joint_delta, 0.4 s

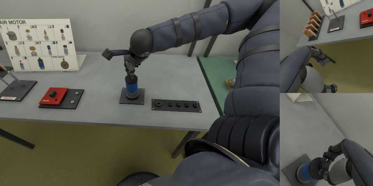R joints 125 54 -124 126 65 -70 89, 499 -225 162, 0 0 -100, 98 -21 0, 15, tips 15 30 124, 24 60 125, 6 60 126, -10 41 57, -22 41 52. L joints 76 97 -59 120 85 -70 26, 435 431 222, 0 -1 -100, -100 0 0, 56, tips 15 -11 124, 24 -82 126, 7 -82 125, -10 -41 66, -21 -39 59. Torso joints 672. Base. Head -31 50. Camera 117 -40 529, 55 -33 -76, -52 -86 0

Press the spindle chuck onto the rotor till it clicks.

R503500503499506498497506t500496500i500503500m500503500r500499501l500499501 L500500500500500501500500t500500500i500500500m500500500r500500500l500500500 B500500500
